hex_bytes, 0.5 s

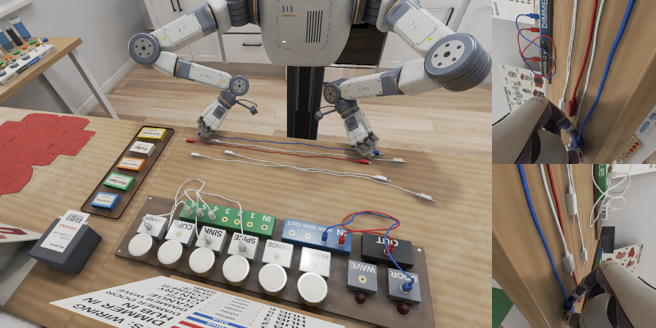R -241 671 755, -70 69 19, -27 -1 -96, 0, tips 15 37 124, 16 59 126, 7 45 62, -10 43 56, -22 41 51. L 332 672 597, 70 69 -20, 27 0 96, 1, tips 15 -37 123, 16 -61 124, 7 -44 64, -10 -42 57, -21 -40 52. Base. Camera 1485, -9 75 65, 99 12 0

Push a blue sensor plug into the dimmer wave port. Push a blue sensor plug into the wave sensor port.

74E96570380A8517FAFFF80080080080080080080080080080080080080080080075679A6F67F785980AFFF8017F48018008008008008007F47F47F77F9800800800800800800
